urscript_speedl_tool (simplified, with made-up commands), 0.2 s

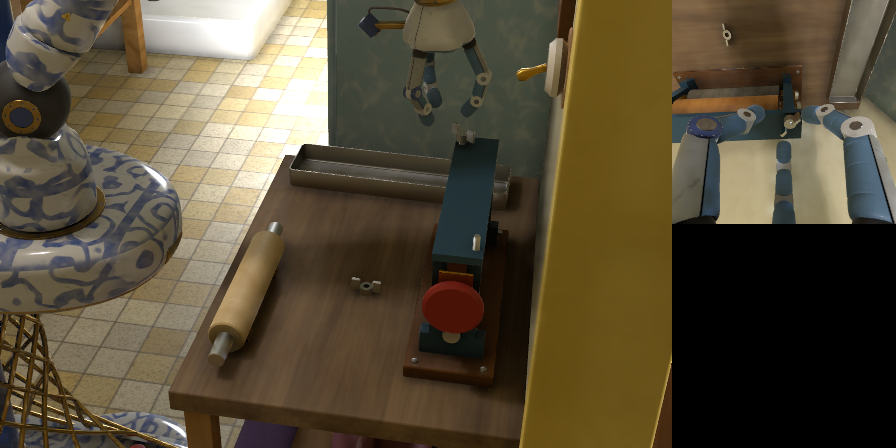R 140 607 1218, 11 99 -2, 69 -6 72, 45, tips 0 -32 147, 26 15 147, -26 15 147. Base. Camera 840, 0 55 84, 100 0 0

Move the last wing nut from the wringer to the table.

speedl(in_tool([-0.025, 0.031, 0.009, 0.02, 0.04, 0.04]), a=5)
rq_move(183)
set_thumb([0.000, 0.011, 0.001])
set_index([0.001, 0.003, 0.002])
set_middle([-0.001, 0.003, 0.002])
set_base([0.000, 0.000, 0.00])
